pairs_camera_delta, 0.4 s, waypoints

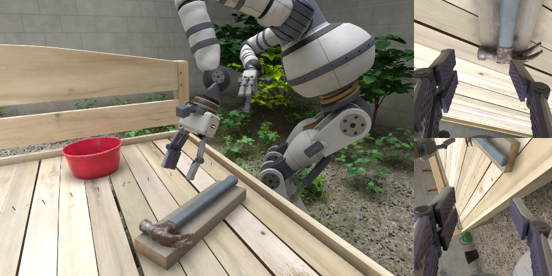R 143 -136 1007, -23 70 -67, 18 71 68, 60. L -64 71 666, -38 93 0, 77 31 -56, 60. Camera 470, -1 -94 -33

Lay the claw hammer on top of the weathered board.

R: position x=+0 y=+0 z=+0 | L: position x=-4 y=-10 z=-2 rotation rx=-0.2 ry=+0.4 rz=+1.6
